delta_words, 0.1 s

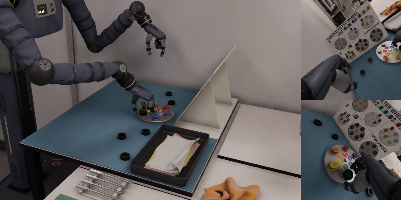R -16 638 1284, 0 100 0, 100 0 10, 29, tips 15 16 124, 15 77 125, 7 44 74, -10 40 66, -21 39 60. L 34 461 1556, 0 100 0, -92 0 38, 27, tips 15 -18 125, 15 -76 126, 6 -43 74, -10 -40 66, -22 -39 59. Base. Camera 670, 1 41 91, 100 -2 0

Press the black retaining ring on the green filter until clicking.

R right 0 close 6t500504500i500495500m500500500r500501500l500500500 L right 0 close 1t500500500i500500500m500500500r500500499l500500500 B500500500
